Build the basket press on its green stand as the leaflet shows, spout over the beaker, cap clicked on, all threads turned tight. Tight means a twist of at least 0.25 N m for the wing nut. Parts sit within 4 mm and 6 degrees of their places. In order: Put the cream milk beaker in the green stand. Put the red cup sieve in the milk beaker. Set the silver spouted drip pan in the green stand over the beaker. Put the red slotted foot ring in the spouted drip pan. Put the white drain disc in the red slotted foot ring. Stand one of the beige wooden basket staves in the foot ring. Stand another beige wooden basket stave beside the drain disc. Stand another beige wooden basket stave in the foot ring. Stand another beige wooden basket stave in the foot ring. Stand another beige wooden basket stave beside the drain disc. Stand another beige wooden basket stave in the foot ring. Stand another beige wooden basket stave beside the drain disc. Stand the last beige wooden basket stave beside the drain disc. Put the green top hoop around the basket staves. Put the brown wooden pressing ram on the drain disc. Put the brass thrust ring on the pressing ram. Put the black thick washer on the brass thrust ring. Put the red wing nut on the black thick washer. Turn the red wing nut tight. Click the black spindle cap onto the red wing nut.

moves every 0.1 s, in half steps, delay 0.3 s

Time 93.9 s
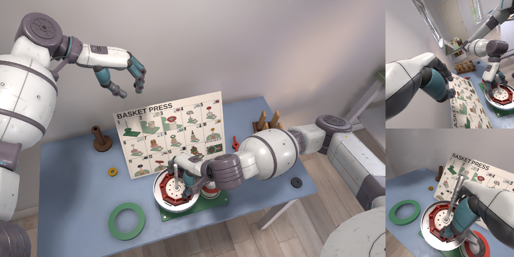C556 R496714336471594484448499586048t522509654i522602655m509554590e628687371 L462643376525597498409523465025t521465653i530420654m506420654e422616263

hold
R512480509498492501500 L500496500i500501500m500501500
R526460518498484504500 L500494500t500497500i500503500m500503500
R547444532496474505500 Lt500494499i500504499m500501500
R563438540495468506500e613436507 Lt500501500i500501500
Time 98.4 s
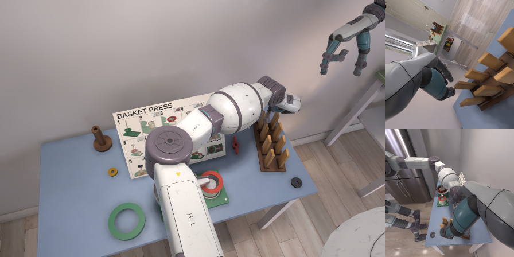C556 R624642401500582443400500501057t521505653i521611654m509554593e706640348 L605719420500589547400500500018t521461654i530423654m506423655e494650326

L498504501
L498516501e499528496
L498530501502500499500e500552493
L498536501e502564489
L498534501e504558489
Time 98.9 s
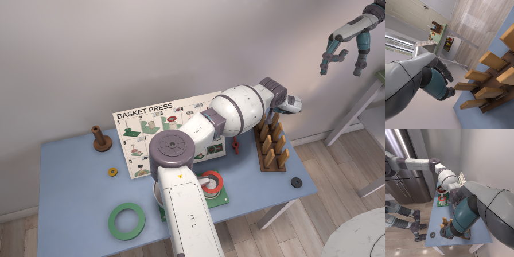C556 R624642401500582443400500501057t521505653i521611654m509554593e706640348 L605720420500588548400500500018t521461654i530423654m506423655e494653326

L500530500e506540491
L502524499e504522495
L503516498
hold
L500500500500500500500
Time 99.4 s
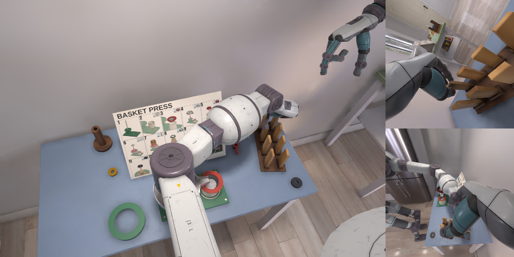C556 R624642401500582443400500501057t521505653i521611654m509554593e706640348 L604727421500587549400500500018t522461654i530423654m506423655e495664324

hold
hold
hold
hold
L500500500500500500500
